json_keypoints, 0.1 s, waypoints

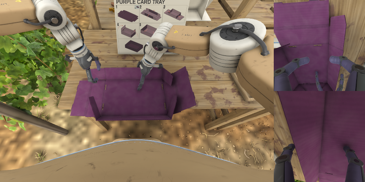R 495 -10 28, 14 27 -95, -99 -1 -15, 126, tips 0 -75 146, 0 74 146. L 447 192 104, 0 -18 -98, 100 0 0, 48, tips 0 33 130, 0 -32 131. Base. Head 0 60. Camera 86 2 578, 50 0 -87, 0 -100 0
{"right": {"points": [478.3, -43.2, 141.9, 567.1, -9.4, 38.4, 422.6, -11.4, 16.8], "thumb": [0.0, -74.8, 145.8], "index": [0.0, 74.2, 146.1]}, "left": {"points": [447.3, 214.1, 222.2, 480.8, 191.9, 104.2, 413.1, 192.1, 104.4], "thumb": [0.0, 32.5, 130.1], "index": [0.0, -31.8, 131.0]}, "base": [0.0, 0.0, 0.000], "head": [-0.001, 1.049]}

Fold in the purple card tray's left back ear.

{"right": {"points": [473.2, -43.2, 130.9, 566.2, -10.3, 30.9, 422.7, -11.9, 3.6], "thumb": [0.0, -74.8, 146.0], "index": [0.0, 72.1, 147.8]}, "left": {"points": [476.8, 233.7, 218.2, 511.9, 217.1, 99.6, 444.6, 207.8, 100.5], "thumb": [0.0, 32.4, 130.7], "index": [0.0, -32.3, 130.4]}, "base": [-0.1, 0.0, 0.000], "head": [-0.007, 1.045]}
